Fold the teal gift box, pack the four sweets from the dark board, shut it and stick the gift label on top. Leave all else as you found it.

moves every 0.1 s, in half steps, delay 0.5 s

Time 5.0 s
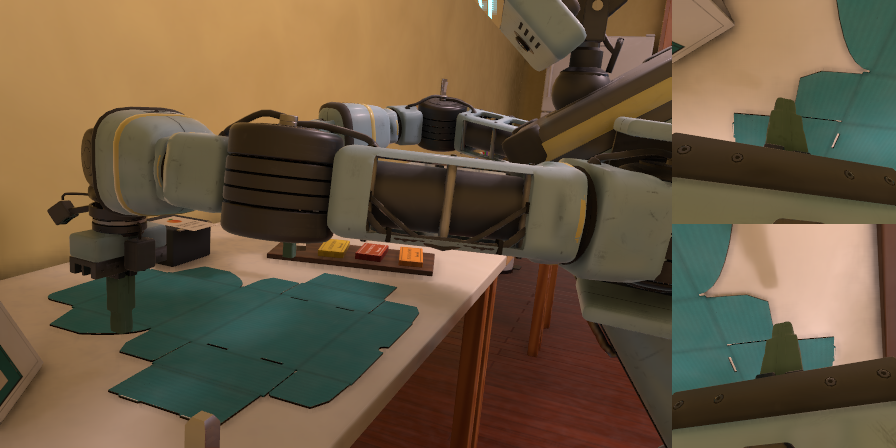C512 R483580533500600500534500594000e554514563 L437579434500600500550500586000e490521380

hold
R500528500 L502530500
R500556498 L503556497
R500562498 L501562498
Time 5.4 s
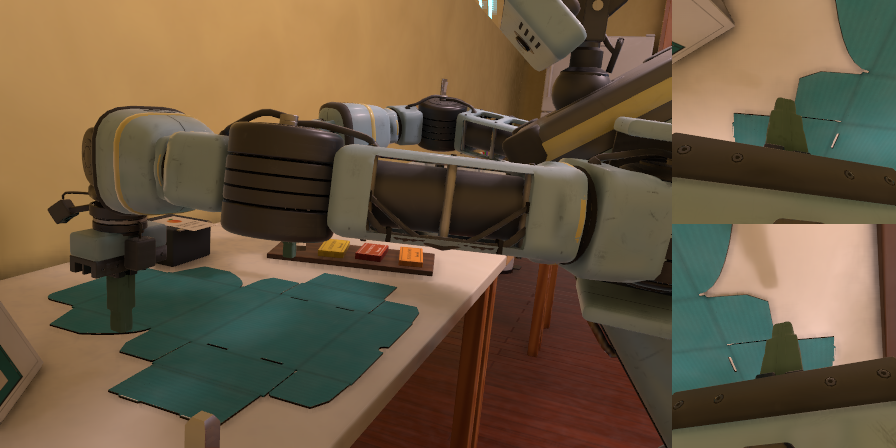C512 R483580533500600500534500594000e554514563 L436579435500600500550500586000e489521380

R498546499 L500546500
R496526491 L504526509
R494510483 L508512517
L509512518
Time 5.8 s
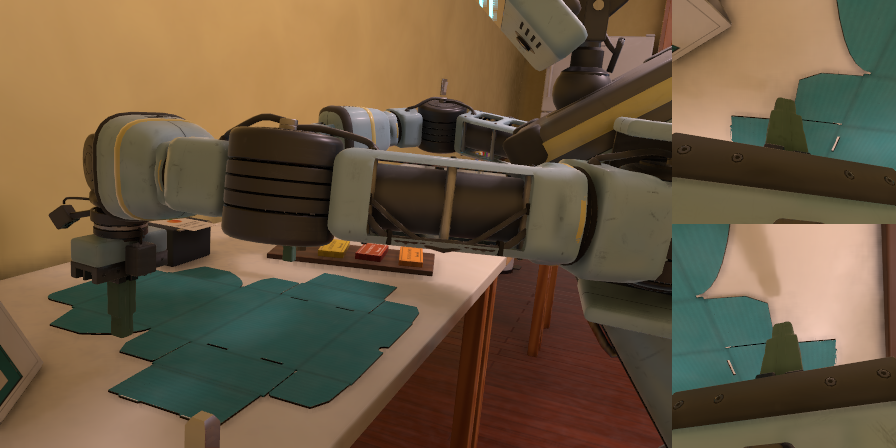C512 R483584533500600500534500594000e553515563 L437583435500600500550500586000e489522380

R495510487
hold
hold
R496508493 L504508509
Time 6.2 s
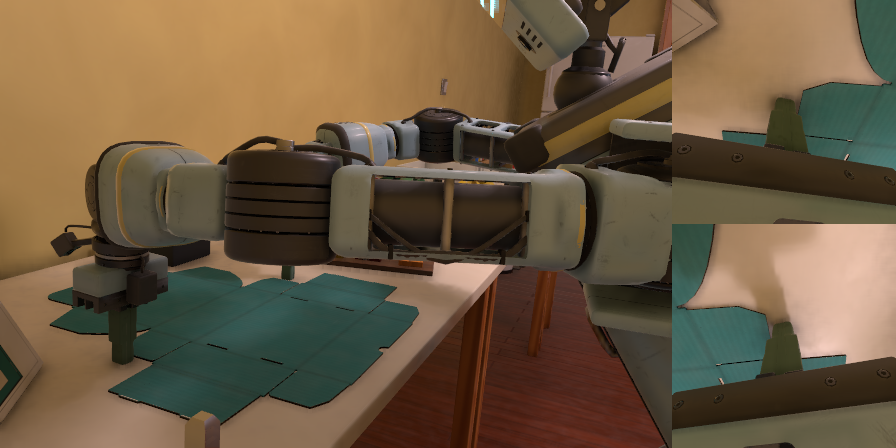C512 R483591533500600501534499594000e552520562 L437590435499600500550501587000e489526380

R496504493499500502500 L502504508504500499500
R497502495506500515500e511486510 L499502506509500512500
R497498497511500528500 L499498502513500528500
R495498497515500535500 L499498502517500535500
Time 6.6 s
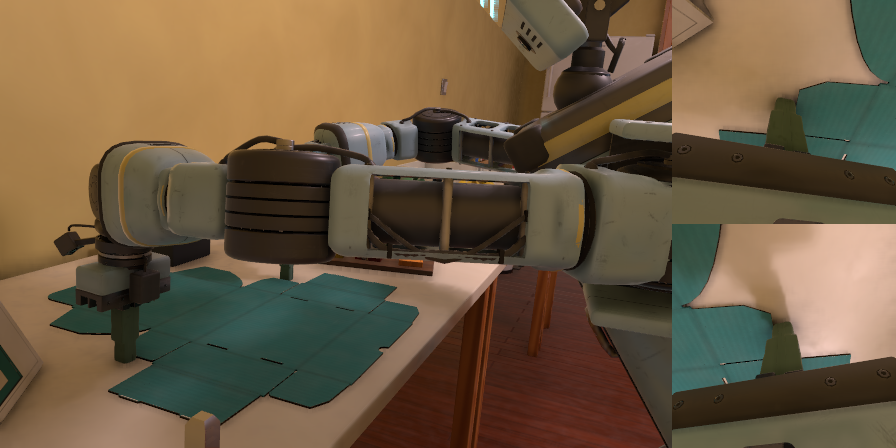C512 R483591532500600501534499594000e551520561 L437590435499600499550501587000e489526381

R495498497517500535500 L499498502519500534500
R495498497517500537500 L499498504519500534500e512494441
R495496497513500534500 L501496504518502531500
R497490495498500525500 L501490506518502516500
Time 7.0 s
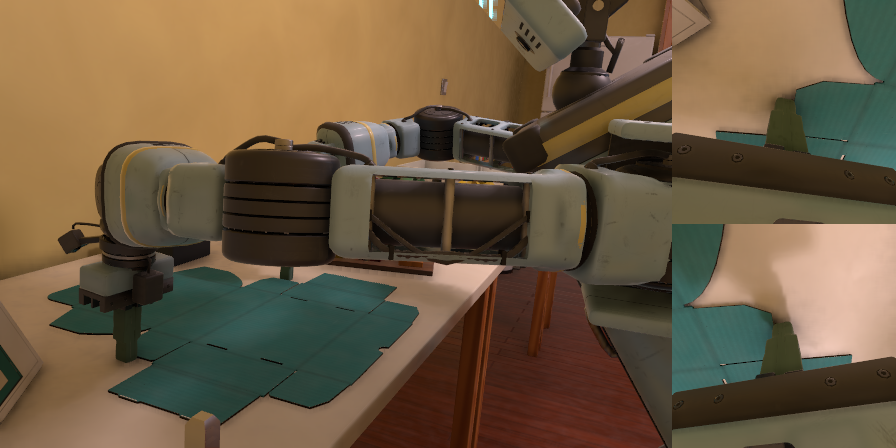C512 R482591531493600505534498594000e552519562 L437590436493600503550501587000e489526378

R496484493487498515500 L502486508520500499500
R497486495488498509500 L502488508513500495500
L503494505
hold
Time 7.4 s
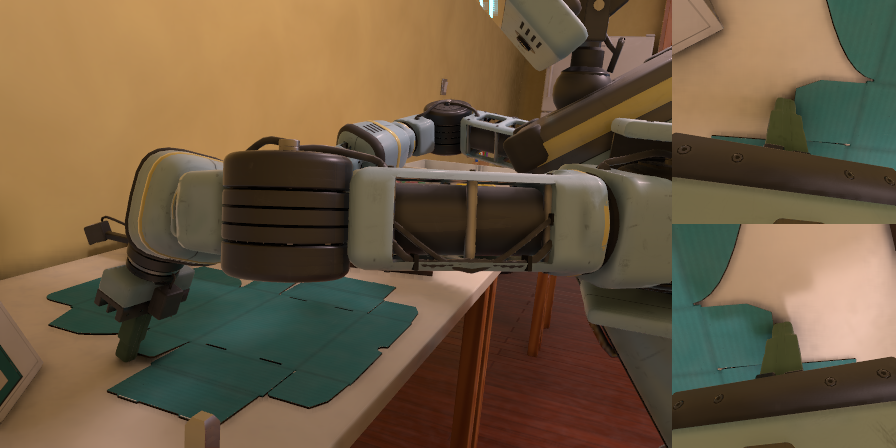C512 R482590531468593517535496593000e558516567 L437589436467593515549503587000e492525364

hold
R496488491491500504500 L504488509511502493500
R495476487483498508500 L506478515518502491500
R493470481485498506500 L509472518513500493500
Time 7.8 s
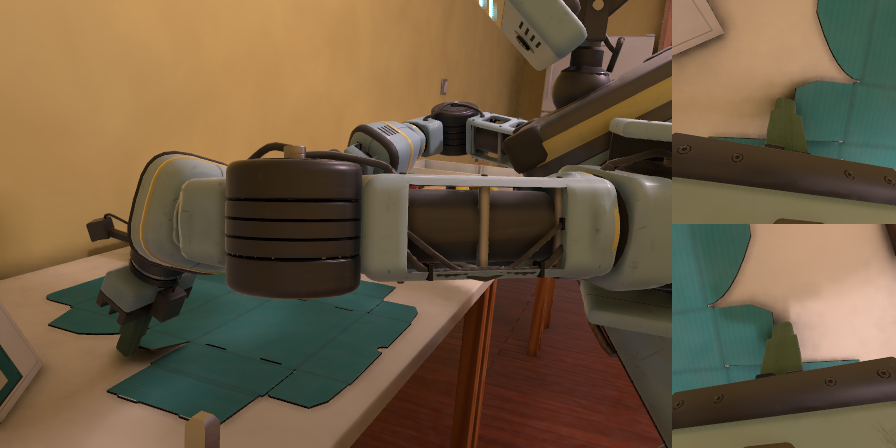C512 R482588531459590511535504593000e562516571 L437587437464590525549496587000e493525358

R492472477 L512472522
R489474474e487482489 L513474526e497494511
R487476470498498499500e482482484 L513480528499504496500e496486516
R485484463493496487500e471488476 L517488535494506485500
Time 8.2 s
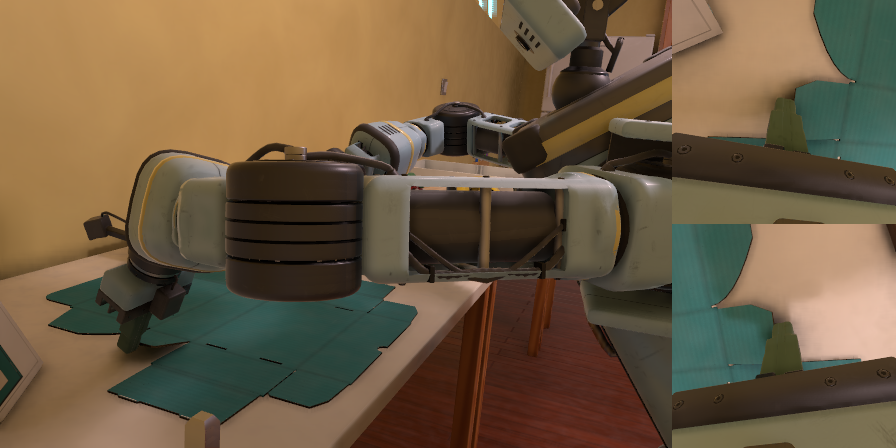C512 R481587530457590508536509593000e563516571 L437585437467590529549490587000e494525357

R483492455486492477500e460496464 L523494544489506474500
R478488454485492471500e453496458 L522488548486506468500
R480488451484494469500e449500453 L527488549486506466500
R482488459486498475500 L521488542489502472500
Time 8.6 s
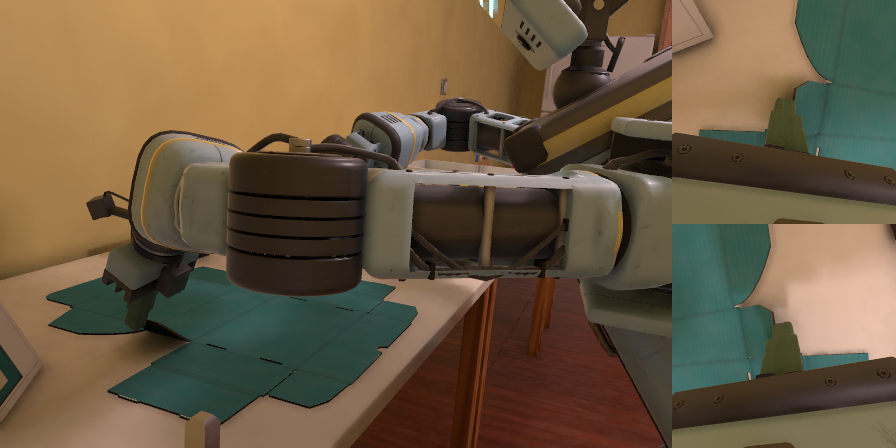C512 R480580527456589505536513592000e564514571 L439578441467589531548487587000e494524357

R486494468489504480500 L515496529491496480500
R489502474489508482500 L514502523491492482500
R489502474490508484500 L513502526494492483500
R487510470493504487500 L514510532494496485500
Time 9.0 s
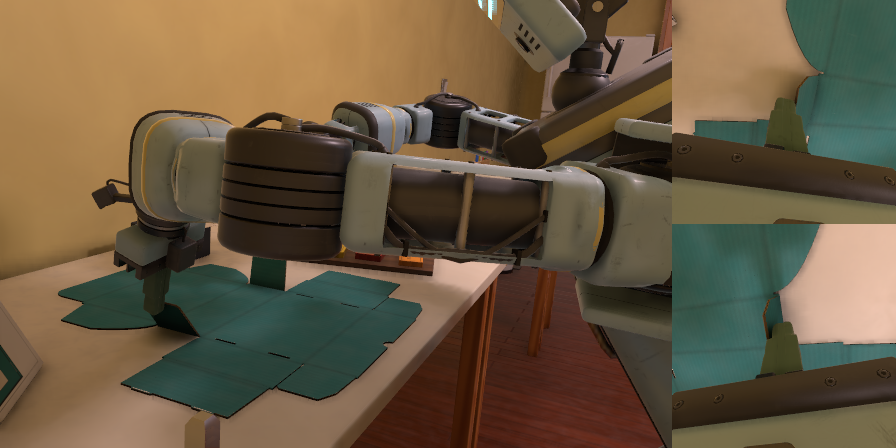C512 R476578518472596495534515593000e556513565 L443576449486596525549485586000e491521368

R483520463496500491500 L517520537495500489500
R481528464497500495500 L517530537
R484538469 L514538534
R488544476500500500500 L512544524500500500500
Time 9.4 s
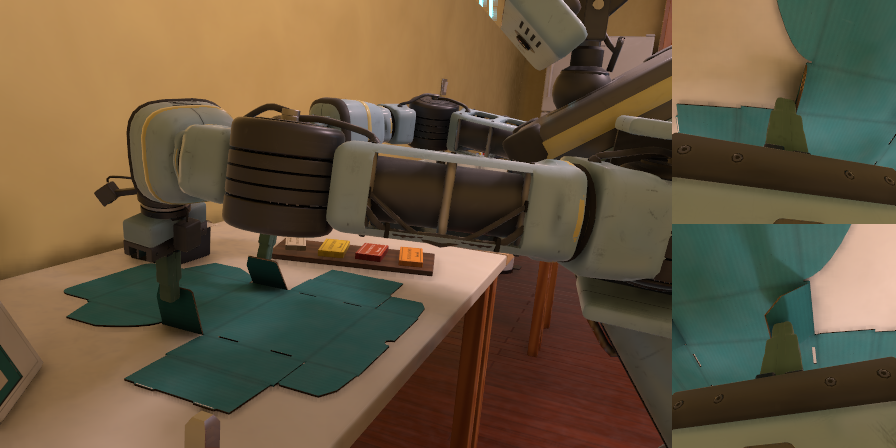C512 R473577511487598487540517590000e548514557 L447575456501598518543483589000e490520381

R492546483e487518482 L508546517
R496536491 L502538510
R497524495500498500500 L500526502500498500500
R490522486500492500500 L499512486500494500500
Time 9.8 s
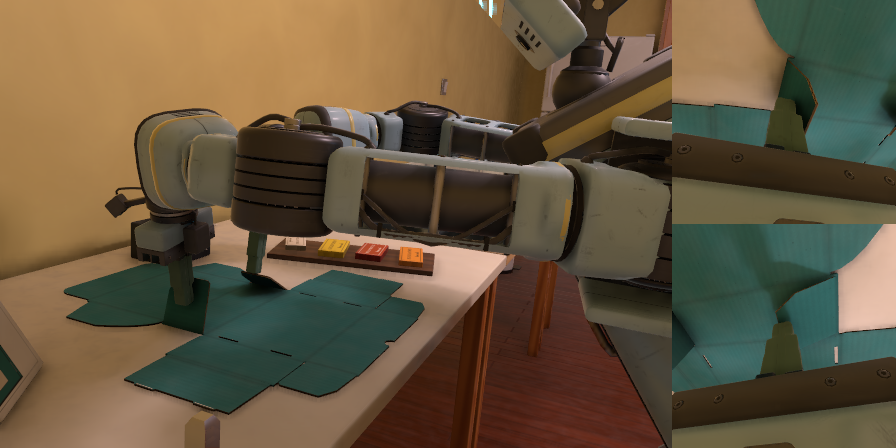C512 R469581504493598484542517589000e542517549 L450580463507598516542483589000e490522391

R482524476500486500500 L495508472500488500500
R476524469500484500500 L493508465500484500500
R478524470500484498500 L495506464500484498500
R487524481 L496506476
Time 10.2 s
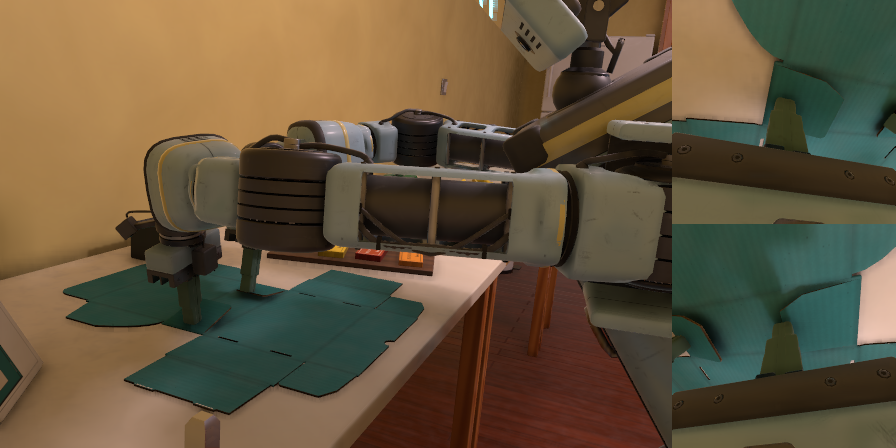C512 R468588501492598484542517589000e539521546 L452588467507598516542483589000e490527395

L498506490
R499524496
hold
R499516496 L497500497
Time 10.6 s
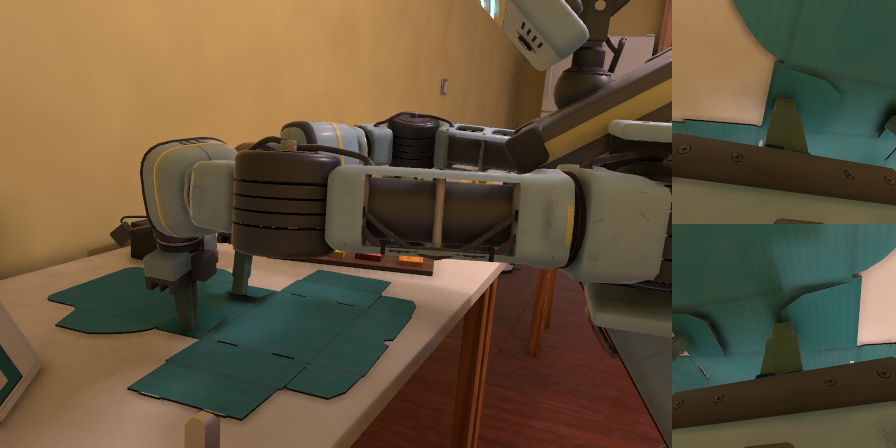C512 R465588498493599484535517592000e537522541 L451588462505598517535482592000e489527389

R499480496 L497462497
R501440496500500500500e505466505 L500420498498502500500
R511414501500502502500e512448514 L514408497e501446489
R527420510502502500500e518450524 L533430494498502500500
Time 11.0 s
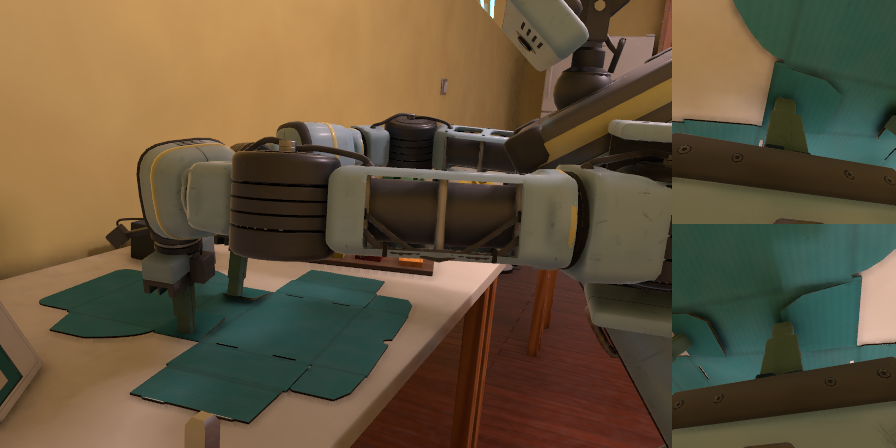C512 R464588495495599484531517593000e535523538 L451588459505598517531482593000e489527386

R550450519503502497500e527462545 L554466487494502501500
R570478524505500497500e540472560 L574496482492500502500
R586496530508500498500e548478569 L589518476490500500500
R593502533508500498500e552482568 L597526476490500502500
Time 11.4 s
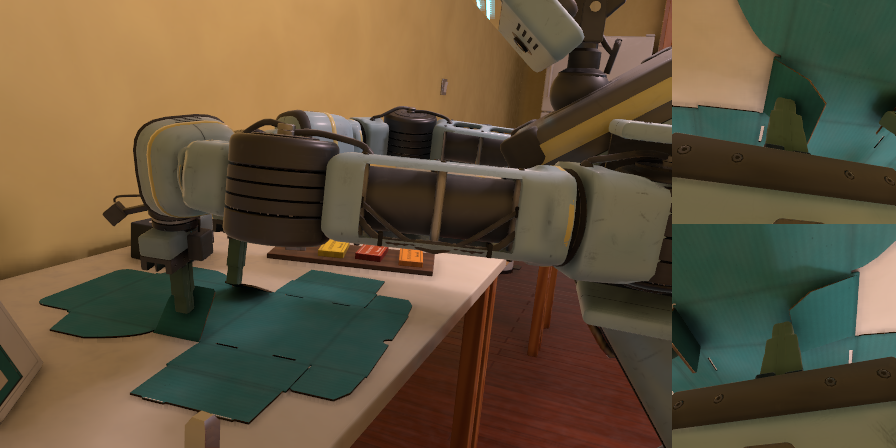C512 R463580495495599484531517593000e535520538 L451578459505598516532483593000e489523386

R599512533507500496500e555486565 L600534473490500502500
R595510534507502496500 L599528476492500502500
R596516532507504496500 L601530475490500500500
R596524530507504496500 L597532476490500502500
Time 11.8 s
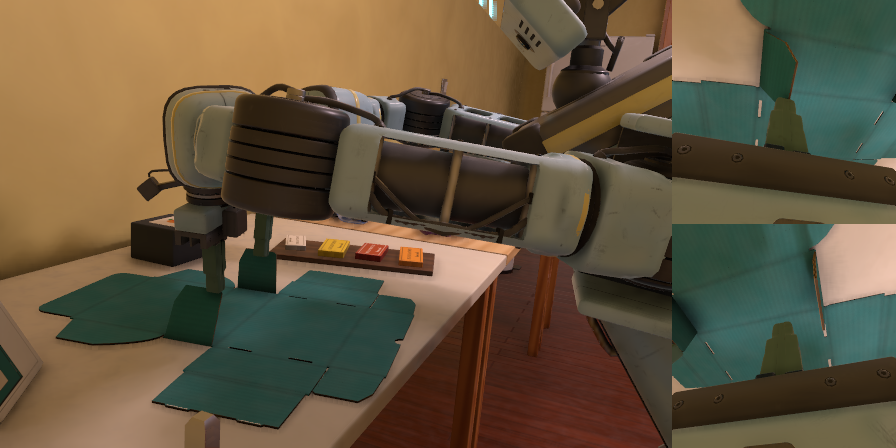C512 R476571499495599487532513594000e541511547 L464572456504599512532487594000e490515379

R594530528505504497500 L582532480492500502500
R591534527505506497500 L562536485494500499500
R591534525505508497500e550506537 L537542491e496512509
R588536524505506497500e549504531 L517544496498502500500
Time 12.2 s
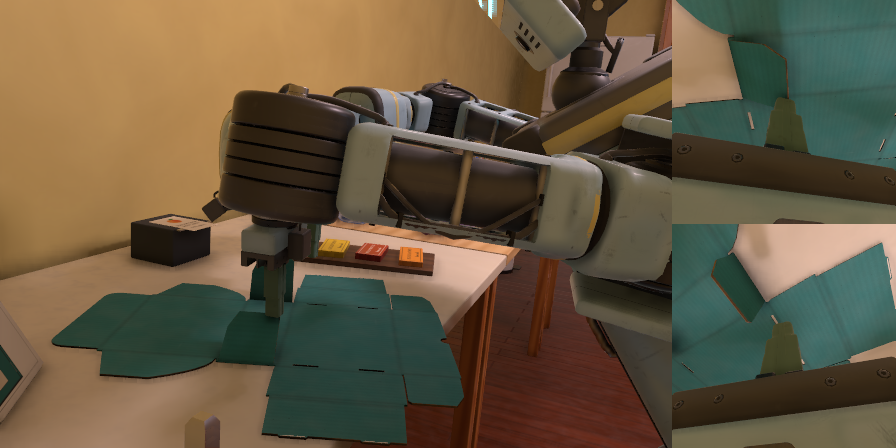C512 R497572506497600493534508594000e553508561 L486578451501600506533494594000e491515372

R575540521503506497500 L506528499
R558546517503504497500
R531546511
R509542502
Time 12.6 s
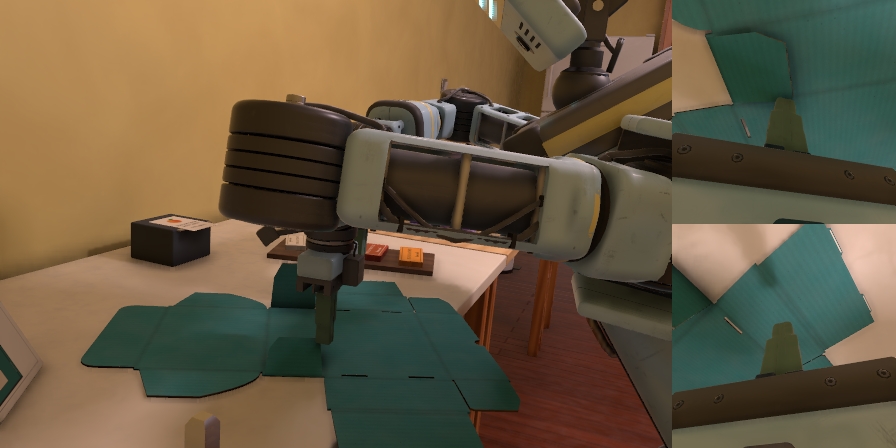C512 R517579512498600497537503593000e565509571 L502585447500600501533499595000e491517372

R498526490
R492516483
R491516482
hold
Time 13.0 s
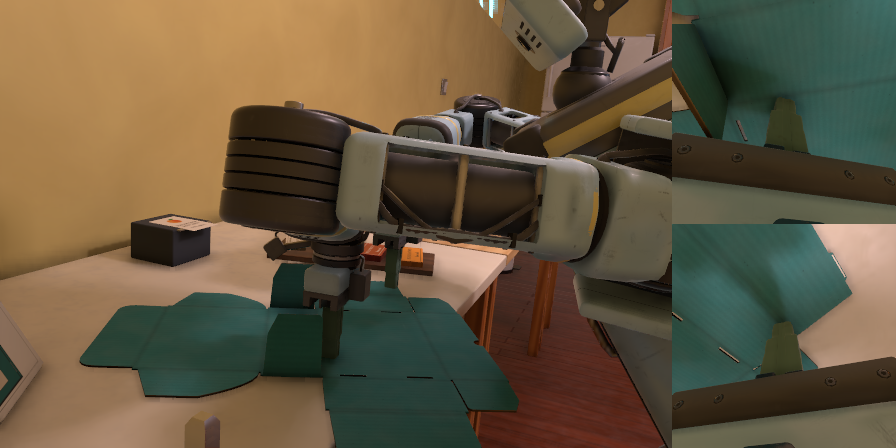C512 R532588516500600500541500591000e574512577 L503589447499600500533500594000e490518373

R494516483496500501500 L502510501501500498500
hold
R495516487
hold
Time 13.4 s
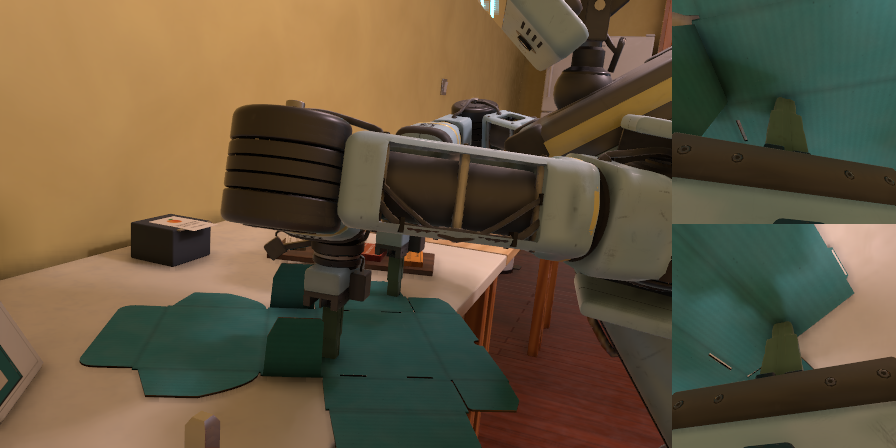C512 R532590516500600502541498591000e573514577 L503589447499600500533501594000e490518373

R496516493 L500512502
R498516499494502501500 L495514503
R488516501496508501500 L468514512501508498500
R478516503498516500500 L438514524500516498500
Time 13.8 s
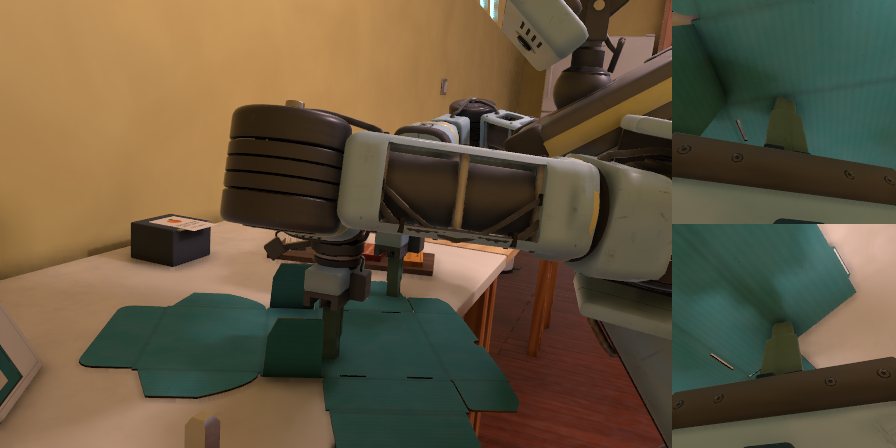C512 R532590515500600502541498591000e572514576 L503589446499600500533501594000e490518373

R470516505498520500500 L421514532500520500500
R467516506498522500500 L420514534500522500500
R466516504498522500500e483502490 L420514534500522500500
R466514502500522500500 L420514534500520500500
R464514503500522500500 L420514534500520500500
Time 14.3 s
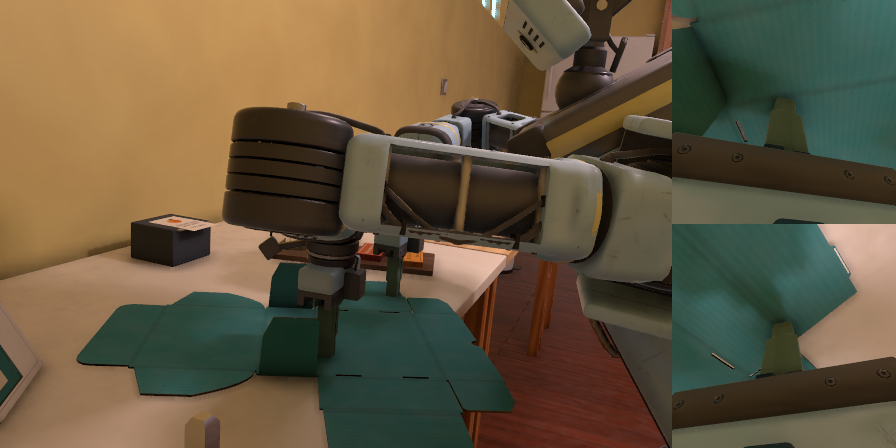C512 R531590515500600501544499590000e572514577 L500589447500600500537500593000e490518373

R465514500500522500500 L422514534502520501500
R465514498500520502500 L424514533502520501500e500508543
R467514498500520500500 L428514532500520500500
R475514500 L450514523
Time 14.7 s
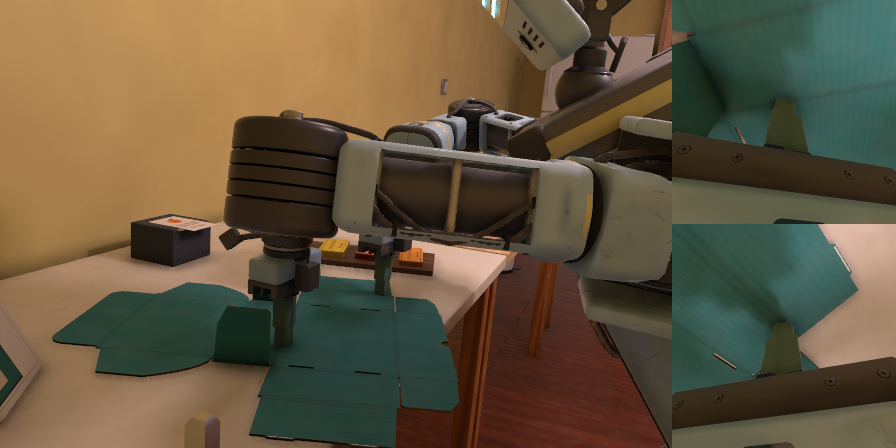C512 R526590516500600500558500582000e571514576 L485589454501600500551500586000e490520379

L478514510500504500500
L490514502500502502500
hold
R494514501500502500500 L492514502
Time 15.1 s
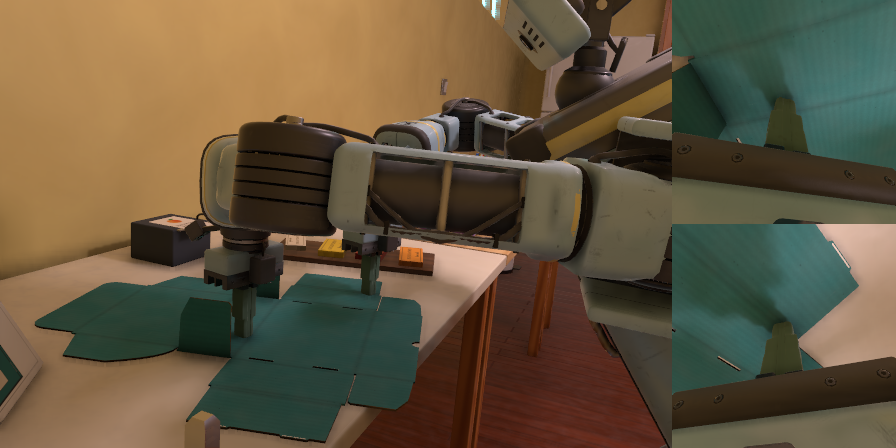C512 R520590515500600500569500572000e567514574 L470589461500600500563500578000e489522387

R492514500500504500500 L485514508500504500500
R492516500500506500500 L481514513500506500500
R492516500500508500500 L478516518500508500500
R492516500500510500500 L476516520500508500500
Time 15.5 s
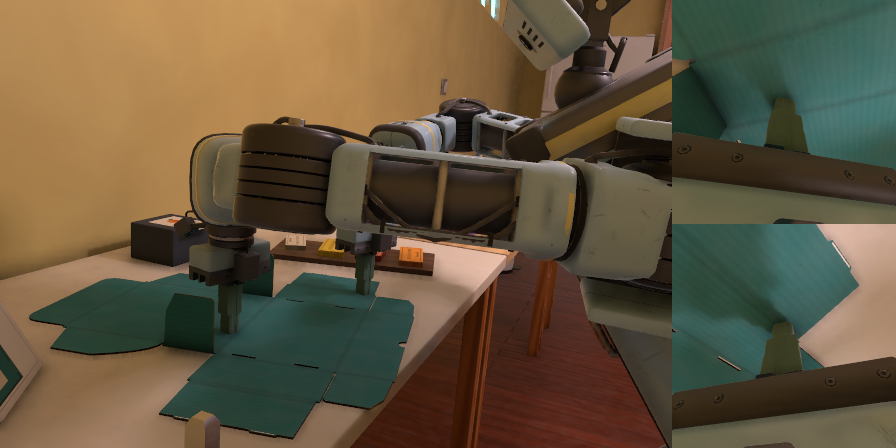C512 R518590515500600500572500569000e565515573 L466589462500600500566500575000e490522392

R492518500498510500500 L476516520502510500500
R492518500498508500500 L478516520502508500500
L485516514500504500500
R494518501500502500500 L492516508500502500500
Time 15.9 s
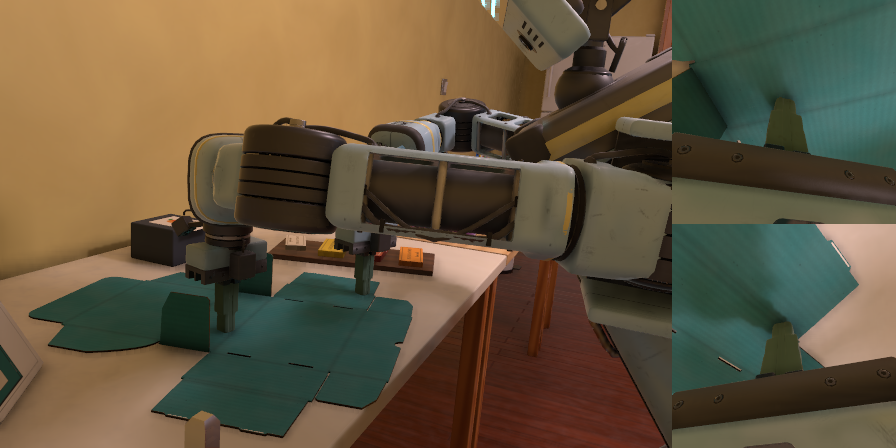C512 R518590515500600500574500567000e565515572 L464589464500600500568500573000e490522393

R496518501
hold
R496516501 L495514503
R496500501 L499498502
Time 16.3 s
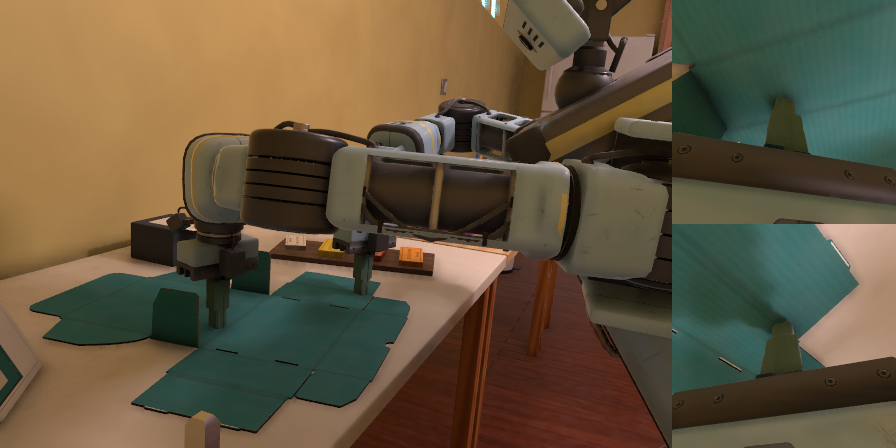C512 R517590515500600500578500562000e565515572 L460589467500600500572500569000e490524398

R498484500500498500500 L506480499500498500500
R506474499500490500500 L526470487500490500500
R518472498500484500500e511482503 L549470472500484500500
R524482498500478500500e516484508 L570482458500476500500
R528492497500470500500 L585494452500472500500
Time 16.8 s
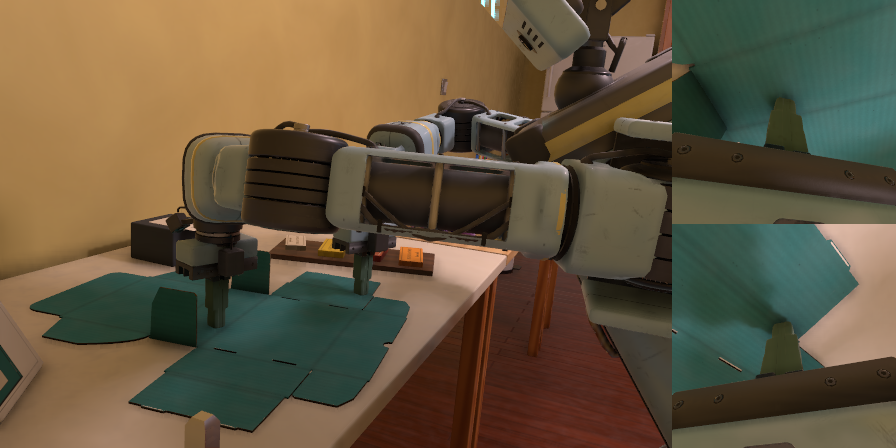C512 R517590515500600500578500562000e565515572 L460589467500600500573500569000e491524399

R532498496500468500500 L592500448500470500500
R533498498500468500500 L592498448500468498500e503484437
R533498498500468498500 L594498448500468498500e505484445
R531500499500470498500 L591500451500470498500e506488457
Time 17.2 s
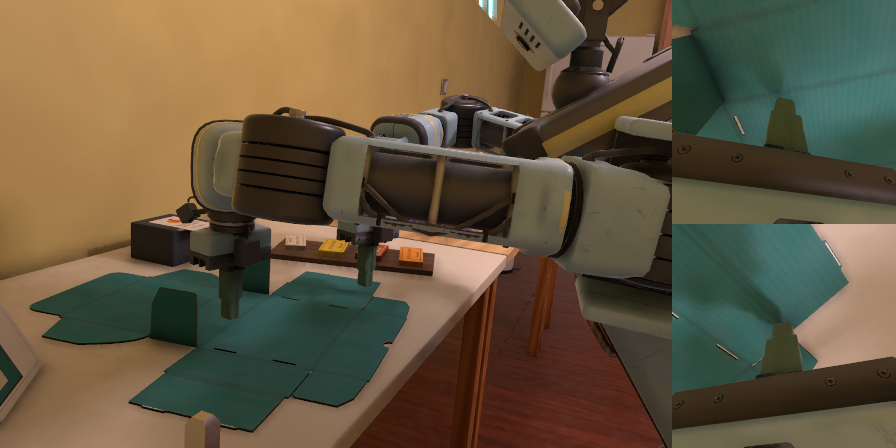C512 R520585515500600500573500568000e566512573 L468584463500600500566500575000e490520393

R526510498500474500500 L578508458500474498500e505492464
R520522499500480500500 L558516467500480498500e503504479
R510534500 L534530481500488498500e500516492
R504538499500496500500 L517538492
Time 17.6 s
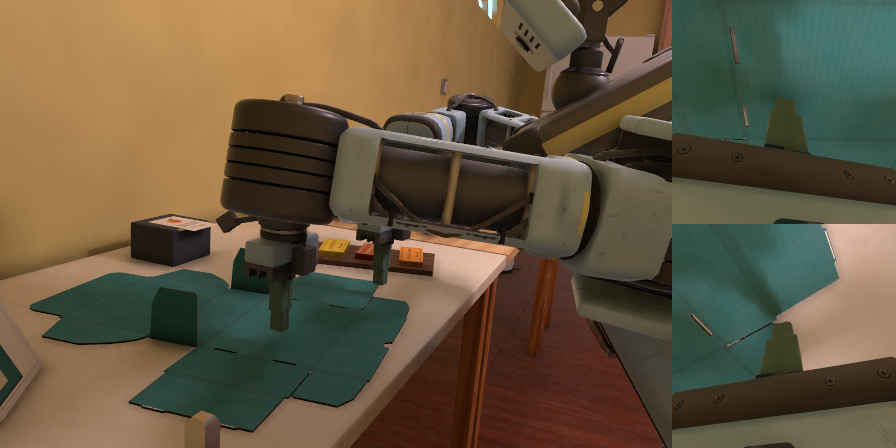C512 R526585515500600500554500584000e570512575 L487583453500600500548500588000e490517379

R496522491 L503524497500498500500
R496510483e478498487 L501510498
R495508481
hold
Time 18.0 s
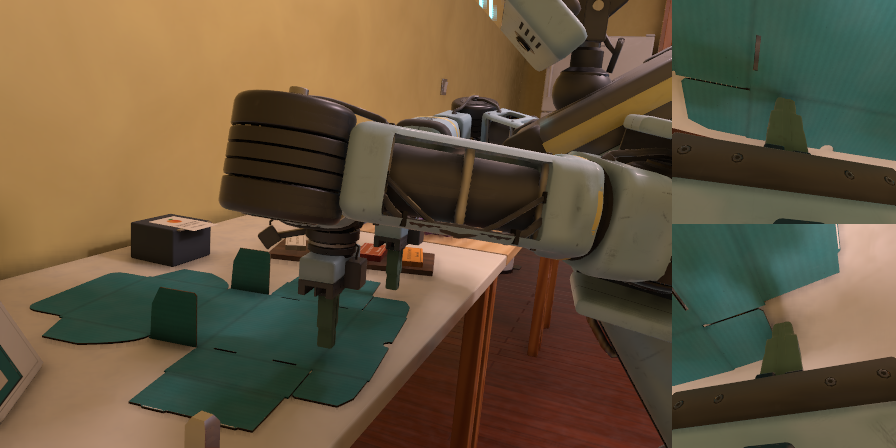C512 R532588514500600500539500592000e573513577 L503586444500600500532500595000e491515371

hold
hold
R496504493494502485500
R496498491488502468500
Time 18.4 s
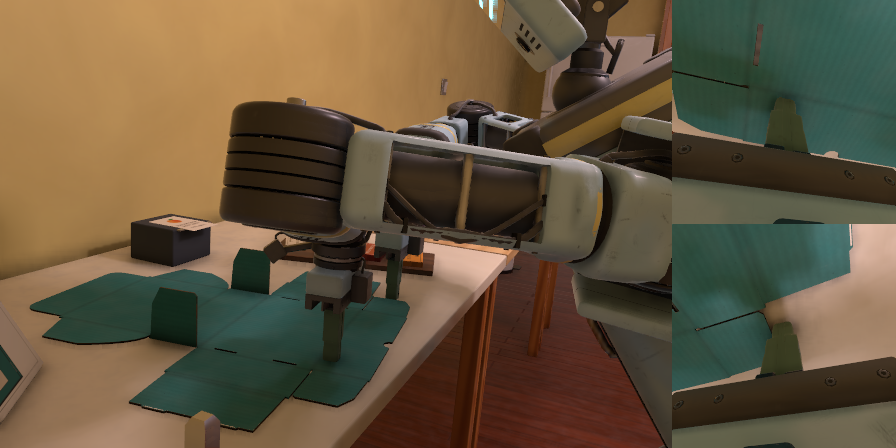C512 R531591513500600500538500592000e571515576 L504589444500600500530500595000e491517371

R496496493485500463500
R496496493485500465500
R498496492485502465500
R498494492486502466500
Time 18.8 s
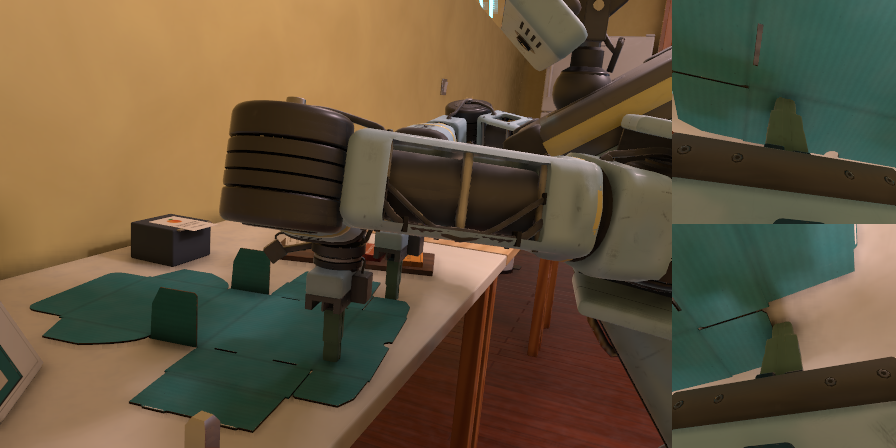C512 R531591512501600500538499592000e570514575 L504589444500600500530500595000e491517371

R496488493481500482500e495504497
R496482491479500499500e515500511
R495476489477502508500
R494472485477502508500
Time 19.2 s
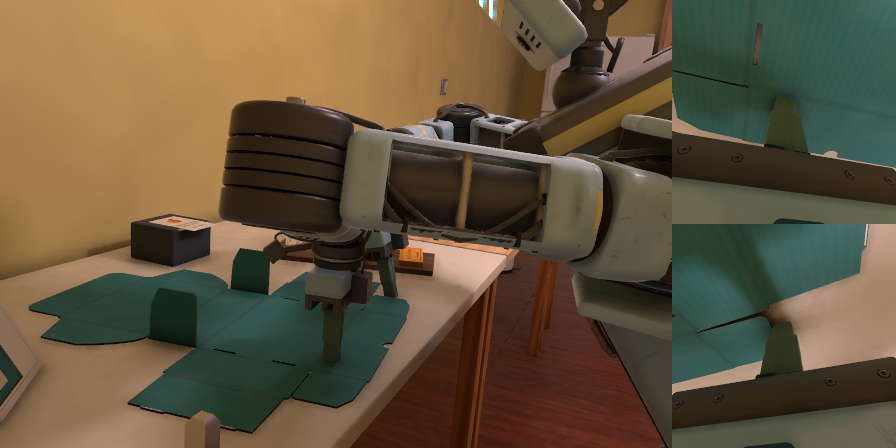C512 R531590512528596492538497593000e565517573 L504589444500600500530500595000e491517370

R491470482484500504500
R490470478
R489472474
R489476472499502504500
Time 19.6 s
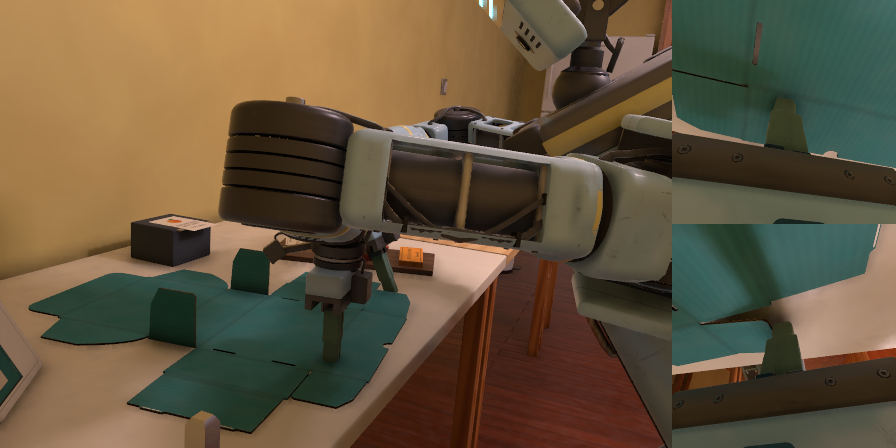C512 R531587511538590481537504593000e564518572 L504589444500600500530500595000e491517371

R485484465502504516500
R483490457507508527500
R482488453510508533500e491468488
R484484450510506533500
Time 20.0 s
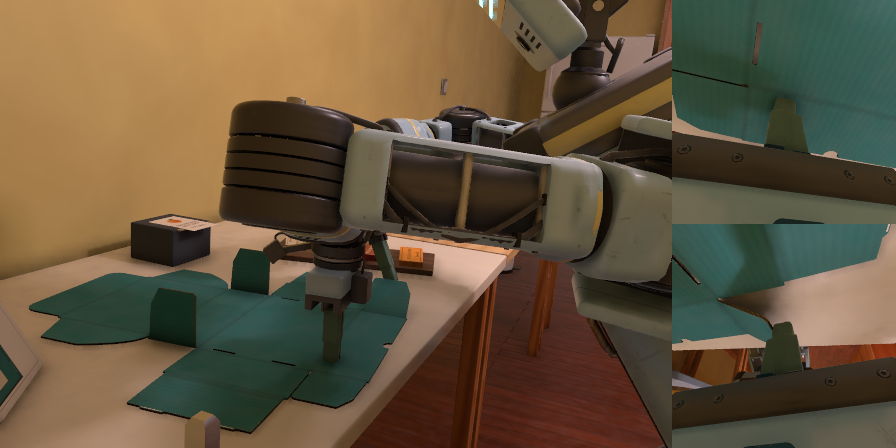C512 R530582509536589473537513592000e566518574 L504589444500600500530500595000e491517371

R486490458509500527500
R488498470505496521500
R490502476505492519500
R492502475504492517500
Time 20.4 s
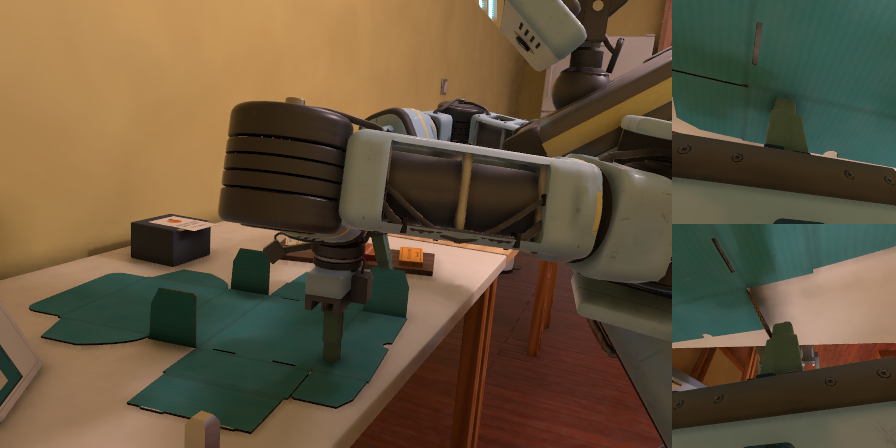C512 R528578501526593475537514592000e564515572 L504589444500600500530500595000e491517371

R490510467504496516500
R486520460503500512500
R487532462e466502469
R487538466e469508473
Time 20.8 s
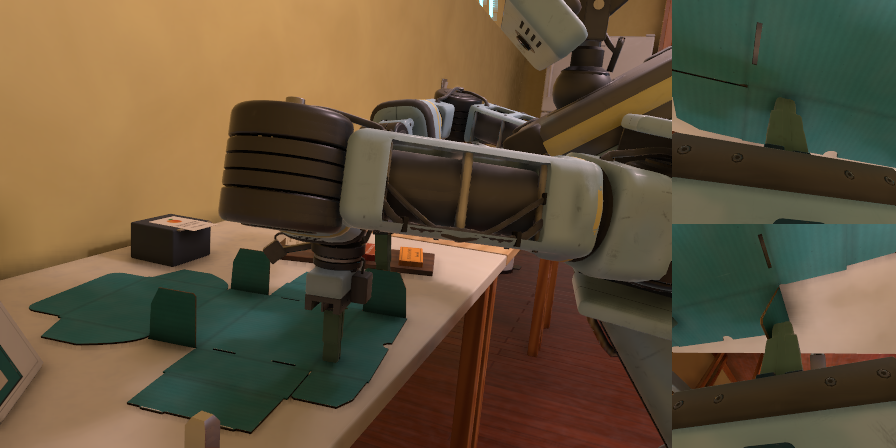C512 R524576492505598481534516593000e561510568 L504589444500600500530500595000e491517371

R490544476
R494544483
R497534495
R500520498
